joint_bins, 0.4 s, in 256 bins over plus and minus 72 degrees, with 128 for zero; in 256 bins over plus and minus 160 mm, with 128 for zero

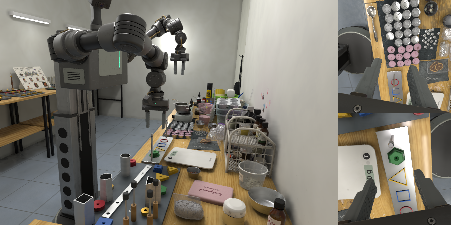R joints 99 19 -112 117 -69 -1 86, 442 -134 162, 0 0 -100, -98 -18 -1, 57. L joints 146 49 -130 129 -73 30 -119, 399 351 370, 0 0 -100, 98 -18 0, 40. Torso joints 756. Base. Camera 803 -1037 461, -31 92 -24, 95 32 4

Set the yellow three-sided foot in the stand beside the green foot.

131 134 126 123 129 132 90 133 128 128 128 128 128 128 128 92 128 128 128 128
